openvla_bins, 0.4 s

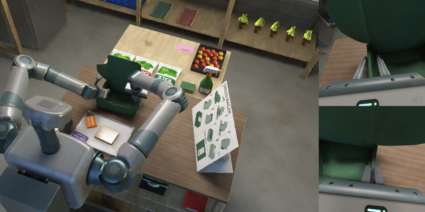R -127 -14 1918, -2 50 87, 95 27 -13, 9. L -329 -97 1959, 17 -9 98, 95 29 -14, 33. Base. Camera 1529, 7 -62 -78

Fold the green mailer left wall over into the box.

128 128 128 128 128 128 0 129 125 130 140 131 126 58 128 128 128
